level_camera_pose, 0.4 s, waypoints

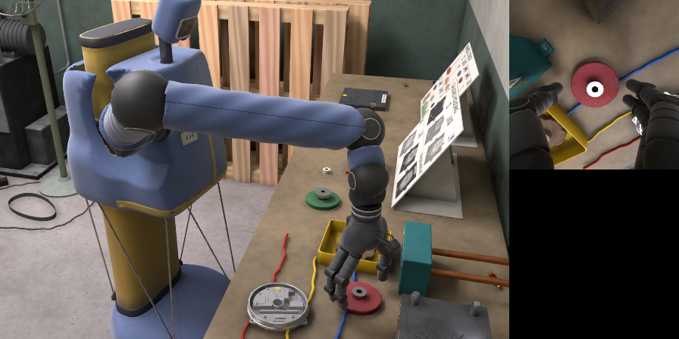R 226 775 918, 2 100 -2, -83 1 -56, 109, tips 0 -66 176, 15 65 178, -15 65 178. Base. Camera 820, 0 47 88, 100 1 0
R557694479502600498417501444109t500500500i500500500m500500500 B500500500

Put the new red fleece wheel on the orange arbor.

R556700479500600500416500445110t500499500i500501500m500501500
